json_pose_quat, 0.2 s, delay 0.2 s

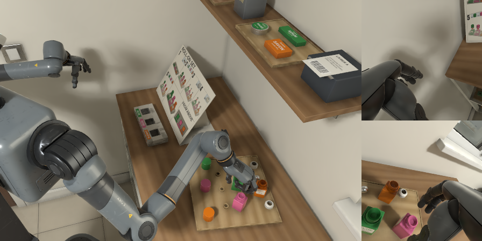R 432 -577 138, 1 0 -100, 5 -100 0, 55, tips 17 11 124, 27 82 125, 6 82 125, -13 40 67. L 544 236 237, 1 0 -100, -97 -26 -1, 96, tips 17 13 122, 29 -106 123, 6 -107 125, -18 -107 121. Camera -224 -674 1059, 64 33 -70, 48 -88 2
{"right": {"position": [0.432, -0.577, 0.138], "rotation": [0.001, -1.000, -0.026, -0.004], "gripper": 0.055, "thumb": [0.017, 0.011, 0.124], "index": [0.027, 0.082, 0.125], "middle": [0.006, 0.082, 0.125], "ring": [-0.013, 0.040, 0.067]}, "left": {"position": [0.544, 0.236, 0.237], "rotation": [0.003, -0.794, 0.608, -0.002], "gripper": 0.096, "thumb": [0.017, 0.013, 0.122], "index": [0.029, -0.106, 0.123], "middle": [0.006, -0.107, 0.125], "ring": [-0.018, -0.107, 0.121]}}

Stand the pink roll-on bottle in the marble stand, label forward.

{"right": {"position": [0.431, -0.598, 0.116], "rotation": [-0.001, -0.998, 0.057, -0.001], "gripper": 0.054, "index": [0.027, 0.081, 0.125], "middle": [0.006, 0.081, 0.125], "ring": [-0.013, 0.040, 0.066]}}
